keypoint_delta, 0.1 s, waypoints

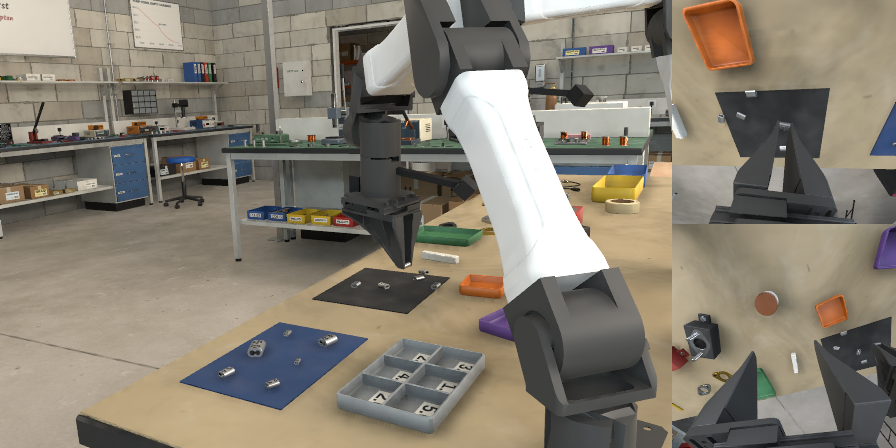R 281 120 878, 2 100 2, -65 3 -76, 75. L 87 224 796, -2 100 9, -71 5 -70, 13. Camera 280, -1 21 98, 100 5 0

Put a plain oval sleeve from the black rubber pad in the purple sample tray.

L510483489503499508496499501
